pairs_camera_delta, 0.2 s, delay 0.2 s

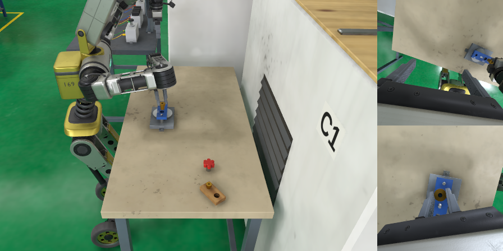R -130 -113 1545, 12 94 31, -91 23 -33, 27. L -165 -493 1659, -2 80 60, 16 60 -78, 110. Base. Camera 1820, 2 -80 -60

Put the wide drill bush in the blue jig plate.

R: position x=-3 y=-3 z=+6 rotation rx=+0.3 ry=+0.0 rz=+0.0 grip=-10 | L: position x=+0 y=+0 z=+0
